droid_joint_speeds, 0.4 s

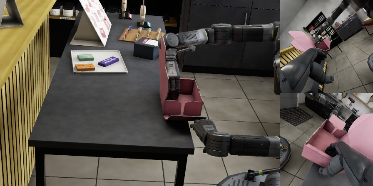R joints 92 -10 -84 45 116 -74 -59, 488 182 817, -12 -1 -99, -36 93 4, 58, tips 15 10 125, 21 83 126, 4 83 125, -12 83 121, -28 86 109. L joints -22 53 46 87 129 -95 -86, 294 473 794, 23 -50 -84, -36 75 -55, 69, tips 15 -6 124, 21 -91 126, 4 -90 125, -13 -93 122, -28 -96 107. Torso joints 180. Base. Camera 121 1846 1614, 27 -86 -43, -94 -33 7

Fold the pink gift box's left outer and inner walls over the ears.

[0.00, 0.00, 0.00, 0.00, 0.00, 0.00, 0.00, 0.32, 0.000, 0.000, 0.000, 0.000, 0.000, 0.000, 0.003, 0.000, 0.000, 0.000, 0.000, 0.000, 0.000, 0.000, 0.000, -0.02, 0.00, -0.02, 0.42, 0.03, 0.29, 0.30, 0.71, 0.004, -0.078, -0.013, 0.000, 0.035, -0.002, 0.000, 0.017, -0.002, 0.000, 0.015, 0.000, 0.000, 0.023, 0.003, -0.001, 0.000, 0.000, 0.000]
